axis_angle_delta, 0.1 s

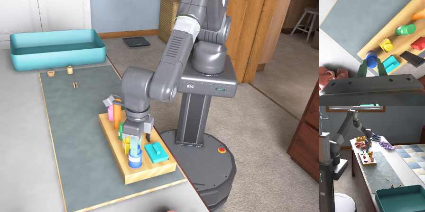R 610 -240 822, -1 0 -100, -99 17 1, 27. Base. Camera 1246 -162 1400, -83 -3 -55, -8 99 8

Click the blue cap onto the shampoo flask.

position: 0.0 0.0 -0.1; rotation: -0.77 -0.63 -0.11 0.3; gripper: 1.6
base: 0.0 0.0 0.0
